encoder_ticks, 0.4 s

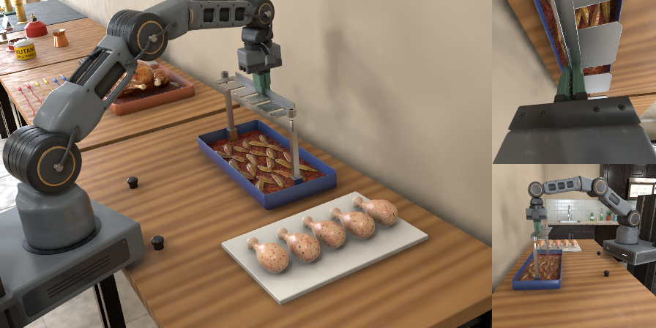R joints 2 50 51 0 78 108, 660 -19 221, 1 0 -100, -94 35 -1, 3. Torso joints 579. Base. Camera -411 -1056 734, 62 65 -44, 69 -72 -10
2068,2612,2634,2045,2941,3282,3,579,0,0,2048

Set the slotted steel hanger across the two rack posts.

2067,2618,2631,2044,2943,3284,0,579,0,0,2048
